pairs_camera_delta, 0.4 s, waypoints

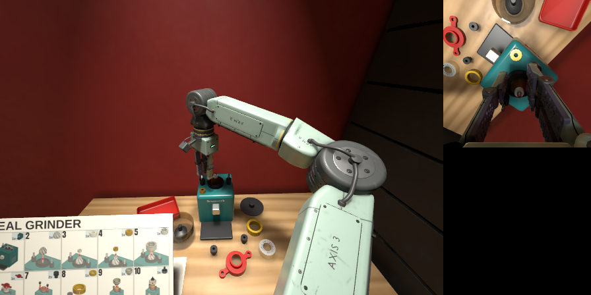R -55 87 570, 0 88 47, -66 -35 66, 28. Base. Camera 578, 0 -88 -47

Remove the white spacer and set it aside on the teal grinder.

position x=+30 y=-19 z=+27 rotation rx=+0.2 ry=+33.3 rz=+18.0
